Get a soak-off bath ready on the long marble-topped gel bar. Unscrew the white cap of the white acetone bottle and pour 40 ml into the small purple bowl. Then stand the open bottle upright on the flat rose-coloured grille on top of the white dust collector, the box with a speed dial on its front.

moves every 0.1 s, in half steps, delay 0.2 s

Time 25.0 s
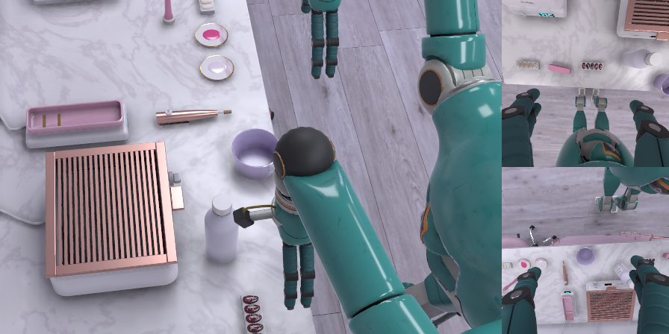C554 R536734487499600500514500401126t500425646i512574647m488574647e587698537 L524749394500600501486499599126t500575645i512426647m488426647e558707329

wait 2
R497500503499502501500
R495502509496502502500
R492502514494504503500
R488504519493506504500e505516518
R484506520490508505500e505520521
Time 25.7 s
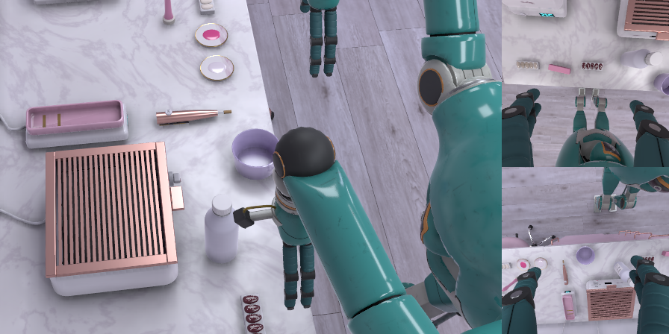C554 R534734489498600497512497401126t500425646i512574647m488574647e587700539 L524749394500600501486499599126t500575645i512426647m488426647e558707329

R481508523489508506500e502528527
R477512525486508506500e498534531
R474514525485510508500e495540534
R470518524483510506500e490544534
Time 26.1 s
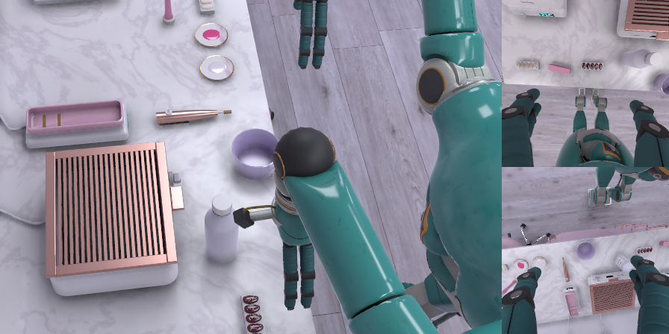C554 R530736494494599488507489401126t500425646i512574647m488574647e587706545 L524749394500600501486499599126t500575645i512426647m488426647e558707329

R465524520483508506500e484548532
R461528513483506506500e478552529
R459530506482504505500e468554525
R456532494483502503500e461554521
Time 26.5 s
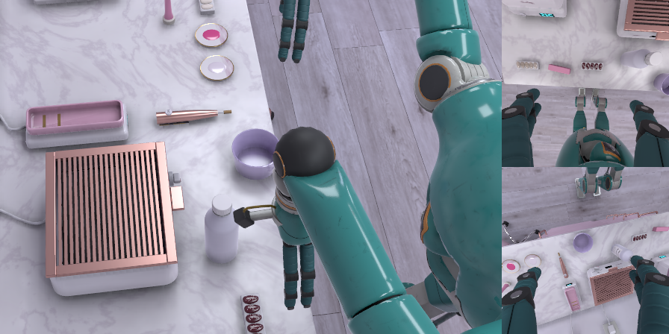C554 R523741497488596476502476403126t500425646i512574647m488574647e584717552 L524750394500600501486499599126t500575645i512426647m488426647e558707329

R453534483486500503500e452552513
R451536471487498505500e445550506
R452534458489496503500e442544498
R454530444490492505500e436536489
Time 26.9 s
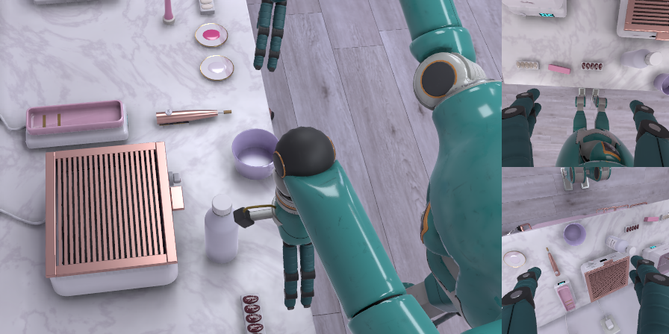C554 R512748494486593465502465406126t500425646i512574647m488574647e574728555 L524750394500600501485499599126t500575645i512426647m488426647e558707329

R457526432493490504500e433528481
R461526422497488506500e428520471
R465520415500488506500e431510466
R472518413501488501500e428502454
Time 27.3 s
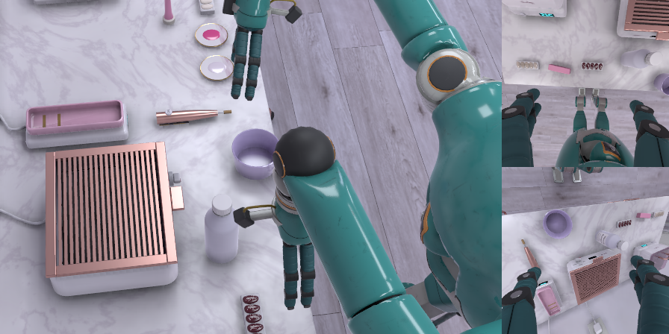C554 R503754479486590460510461409126t500425646i512574647m488574647e559735551 L524749394499600501486499599126t500575645i512426647m488426647e558707329

R479514414504492490500e426494444
R487512417508496483500e428480433
R492510421514498483500e435476429
R496506425516500485500e444472425
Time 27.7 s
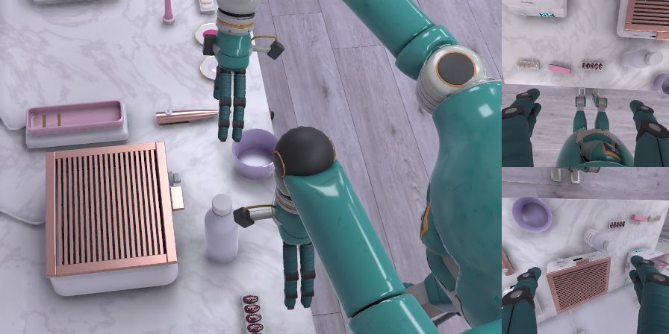C554 R498758460494593463514464408126t500425646i512574647m488574647e542733538 L524749394500600501486499599126t500575645i512426647m488426647e558707329

R499502431519500488500e454464424
R502500439521500492500e465458426
R504498446523502496500e474458429
R504496455523504499500e484458435
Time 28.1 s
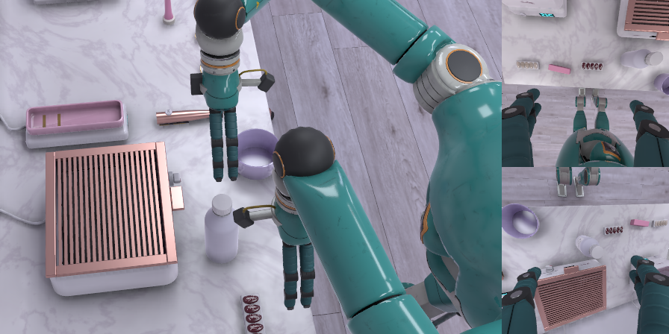C554 R498759445503597476511476404126t500425646i512574647m488574647e532725521 L524749394500600501486499599126t500575645i512426647m488426647e558707329

R503496462521504501500e490462441
R502494469517504502500e495464449
R502494477516504504500e499470458
R502494483513504504500e500476465
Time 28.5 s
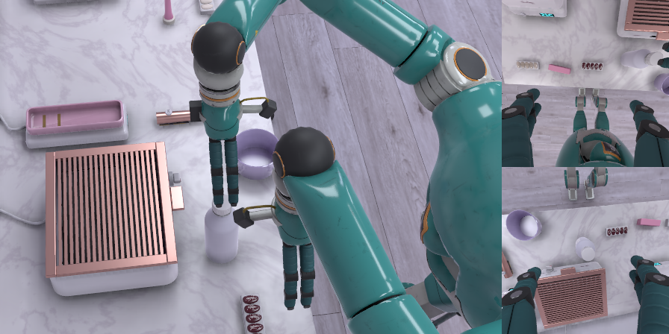C554 R499758437503600492508492401126t500425646i512574647m488574647e529717508 L524750394500600501486499599126t500575645i512426647m488426647e558707329

R501494487509504503500e502480474
R501496493506502503500
R500498497
hold
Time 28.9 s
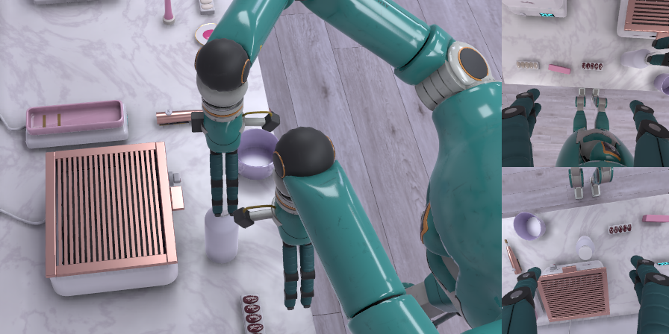C554 R499757434500600499506499400126t500425646i512574647m488574647e529713502 L524749394499600501486499599126t500575645i512426647m488426647e558707329

hold
R500502500t500508500i500492500m500492500 L495512506500518506500t500492500i500508500m500508500
R500506500t500512500i500488500m500488500 L491526513499536513500t500488500i500512500m500512500
R500510500t500511500i500489500m500489500 L489538517499548518500t500489500i500511500m500511500
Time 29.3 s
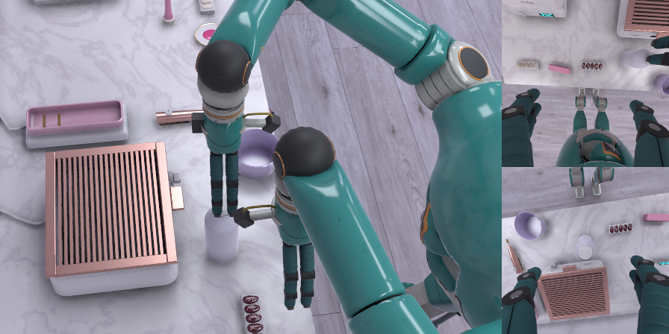C554 R499757434500600500506500400126t500427646i512571647m488571647e529713502 L524750394498600501491499600126t500573646i512428647m488428647e558707328

R500510500t500508499i500490499m500490499 L488542519502554524500t500491500i500511500m500511500
R500508500t500507500i500489500m500489500 L485544519507554531500t500493500i500504500m500504500
R500508500t500506500i500489500m500489500 L485546519511554535500t500494500i500504500m500504500e509532459
R500508500t500506500i500488500m500488500 L486544517517550535500t500497500i500499500m500499500e517534450
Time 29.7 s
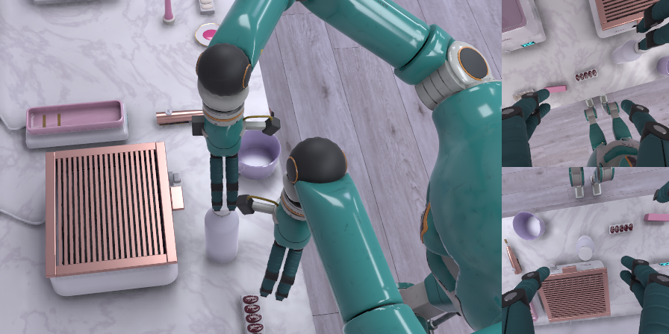C554 R499759434500600500506500400098t500440646i512556647m488556647e529713503 L520759399481598506529500596100t500559646i512442647m488442647e556713325

R500508500t500507500i500489500m500489500 L485544516521548536500t500499501i500506500m500506500
R500508500t500508500i500496500m500496500 L485544516527546536500t500502500i500502500m500502500
R500508500t500508500i500495500m500495500 L485546516531544537500t500497500i500503500m500503500
R500508500t500509500i500496500m500496500 L484548515535542536500t500483500i500511501m500511501
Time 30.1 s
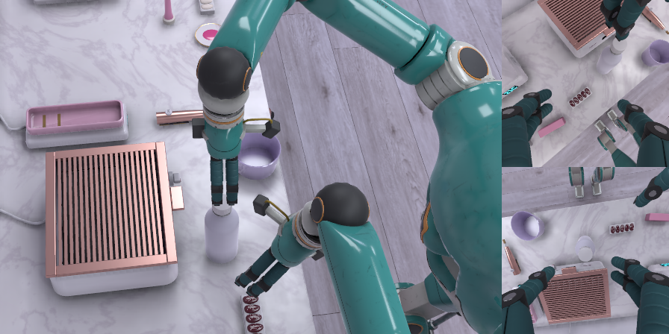C554 R499761434500600500506500400078t500449646i512544647m488544647e528714503 L517769403462587531562499579095t500557647i512445647m488445647e560722314

R500508500t500498500i500499500m500499500 L485548516539540534500t500499500i500502500m500502500
R500506500t500505499i500493499m500493499 L485548516544536533500t500492500i500508500m500508500
R500506500t500501500i500499500m500499500 L484548515546532530500t500507499i500495499m500495499e533568462
R500506500t500504500 L482552516549526529500
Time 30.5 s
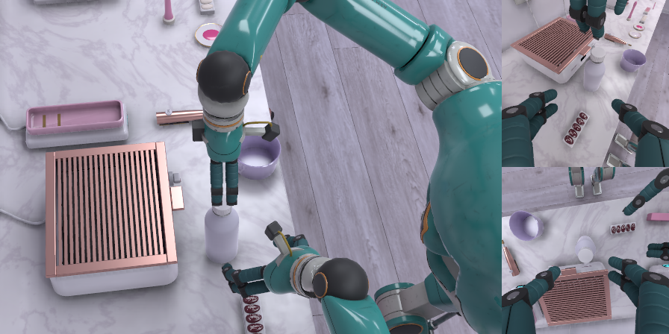C554 R499762434500600500506500400070t500453646i512540647m488540647e528715503 L513778408456563564582500557082t500550647i512451647m488451647e568738301

R500506500t500506500i500497500m500497500 L481554518549520527500
R500504500t500503500i500501500m500501500 L481560526536514517500
R500504500i500501500m500501500 L480560530520506511500
R500504500 L484554532510502504500
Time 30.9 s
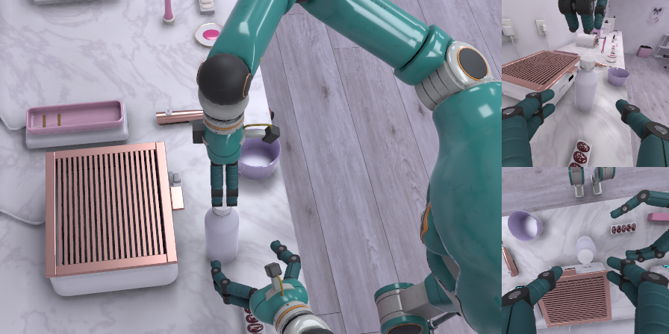C554 R499763434500600500506500400061t500460646i512538647m488538647e528715504 L510789412460530586591500542091t500554646i512447647m488447647e569755298

R500506500 L488544524
L492522514
L496508504
hold
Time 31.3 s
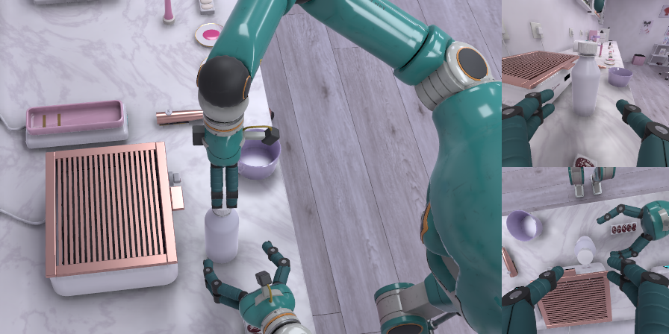C554 R499764434500600500506500400063t500459646i512540647m488540647e528716504 L507798418460526588591500541091t500555646i512446647m488446647e565768302

hold
R499524501t500504500i500496500m500496500 L492506517t500494500i500504500m500504500
R500550503t500505500i500495500m500495500 L483512536i500505500m500505500
R500560503t500505500i500495500m500495500 L478514547i500505500m500505500
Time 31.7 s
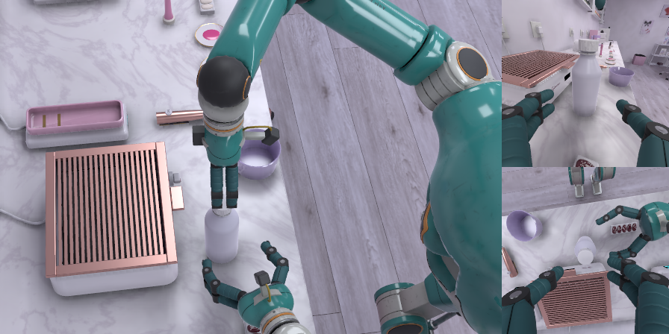C554 R499766434500600500506500400062t500460646i512539647m488539647e528716504 L506798419460526588591500541089t500553646i512447647m488447647e564770303

R499552501t500505500i500495500m500495500 L476514546i500505500m500505500
R500542500t500505500i500495500m500495500 L482512540i500505500m500505500
R500532500t500505500i500495500m500495500 L484510534t500499500i500505500m500505500
R500516500t500505500i500495500m500495500 L488508527t500498500i500505500m500505500
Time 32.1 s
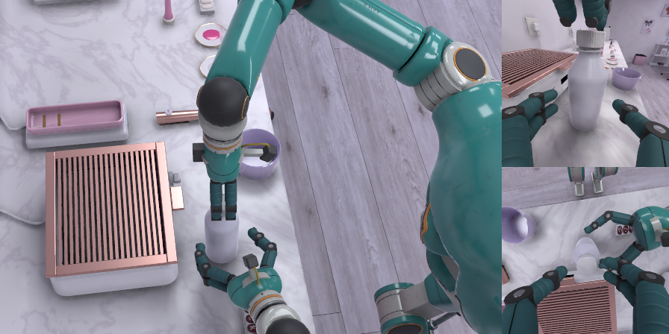C554 R499778435500600500506500400049t500466646i512533647m488533647e526721505 L502801429460526588591500541079t500549646i512453646m488453646e559778311

Rt500505500i500495500m500495500 L489504520t500497500i500505500m500505500
Rt500506500i500495500m500495500 L495502511t500496500i500505500m500505500
Rt500506500i500495500m500495500 Li500505500m500505500
R500500500t500506500i500495500m500495500 Lt500497500i500505500m500505500
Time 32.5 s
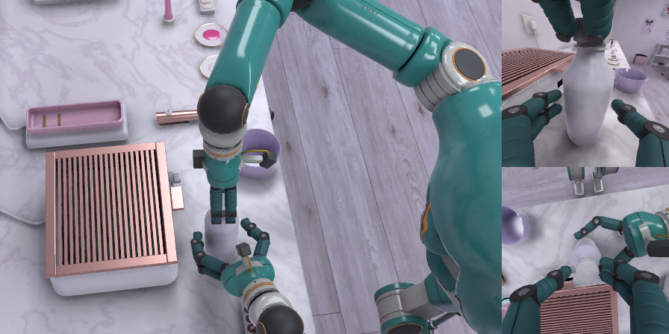C554 R499780435500600500506500400037t500473646i512527647m488527647e526722506 L499803434460526588591500541070t500546646i512459646m488459646e556782315

Rt500506500i500495500m500495500 Lt500496500i500505500m500505500
Rt500506500i500495500m500495500 Lt500495500i500505500m500505500
Rt500501500i500495500m500499500 Lt500495500i500505500m500505500
Rt500510496i500492497m500492497 Lt500495500i500505500m500501500
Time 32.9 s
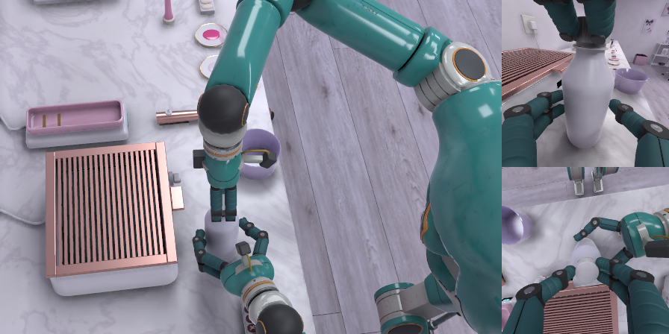C554 R499780435500600499506499400027t500478646i512522647m488523647e526722506 L499803434460526588591500541060t500542646i512465647m488464647e556782315

Rt500521491i500485494m500484494 Lt500495500i500501500m500499500
Rt500529486i500479492m500478492 Lt500495499i500503499m500504499
Ri500480492m500479492 Lt500485497i500512498m500513498
Ri500479492 Lt500475493i500521495m500522495
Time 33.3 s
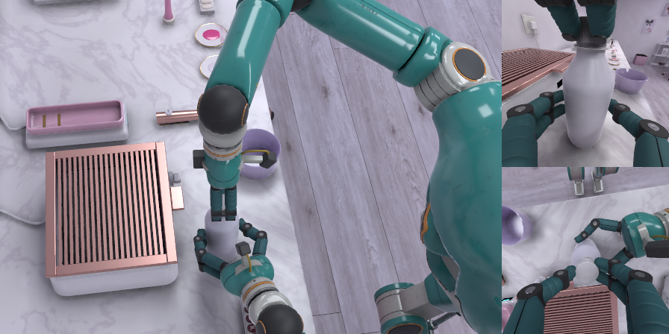C554 R499780435500600499506499400023t500480645i512521646m488521646e526722506 L499803434460526588591500541055t500538646i512466647m488465647e556782315

Lt500472491i500523494m500523494
R500498500501498499500 Lt500471491i500524494m500524494
R500498500501478499500
R500500500500454500500
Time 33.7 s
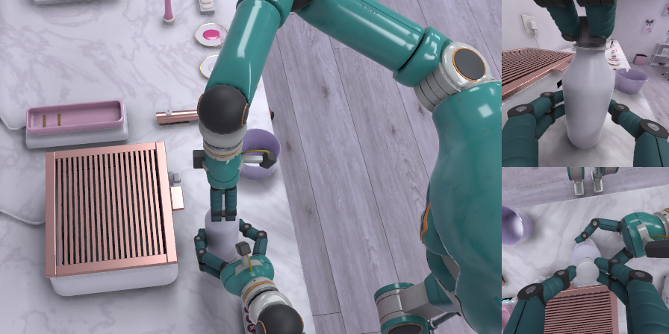C554 R499780435500600500507500400023t500481645i512521646m488521646e525722505 L499803434460526588591500541052t500536645i512468646m488467646e556782315

R497498500499426501500
R497498500500404503500e496510499
R499498499501392501500
R499498499500390500500
